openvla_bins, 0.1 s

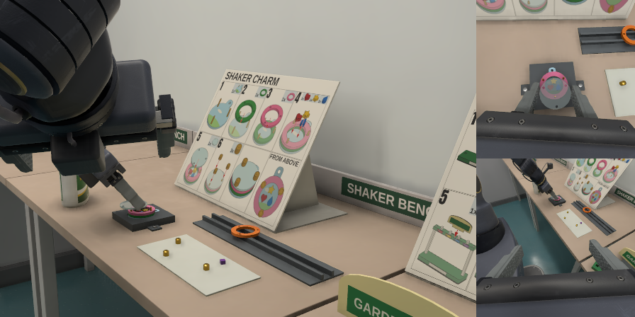R -127 -7 479, -11 30 95, 98 -11 15, 110. L -205 78 1052, 53 71 46, 46 21 -86, 52. Camera 370, 1 -97 -23

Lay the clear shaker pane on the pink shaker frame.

128 128 128 128 128 128 255 130 128 130 128 128 128 111
